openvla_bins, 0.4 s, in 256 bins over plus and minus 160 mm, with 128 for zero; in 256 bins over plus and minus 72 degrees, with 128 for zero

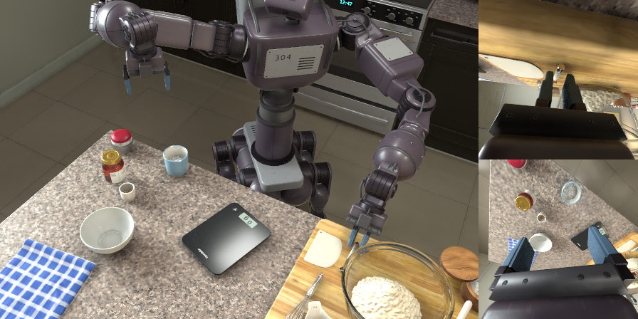R -255 -208 1326, -1 72 70, 98 -13 15, 94. L 323 231 1298, -33 93 17, 85 37 -37, 20. Camera 2044, 1 -72 -70

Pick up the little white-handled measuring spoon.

128 128 128 128 128 128 255 128 133 133 128 128 128 53
